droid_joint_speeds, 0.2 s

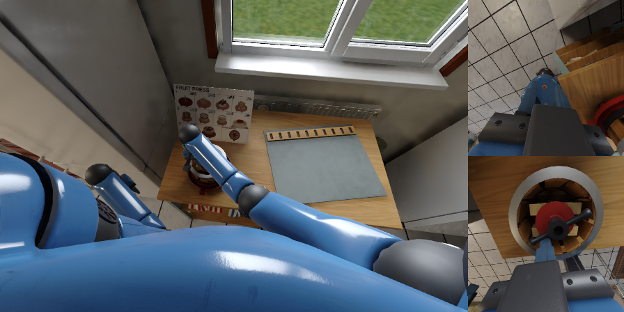R joints -50 35 61 0 -96 46, 440 208 161, 0 0 -100, 6 -100 0, 0. L joints 55 -4 109 -1 -105 0, 268 484 125, -1 0 -100, 82 -57 -1, 36. Torso joints 783. Base. Camera 94 8 910, 47 6 -88, 12 -99 0

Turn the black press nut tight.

[0.13, 0.64, -1.18, -0.01, 0.53, -0.40, 1.00, -0.01, -0.01, 0.01, 0.00, 0.00, 0.01, 0.62, 0.000, 0.000, 0.000, 0.00]
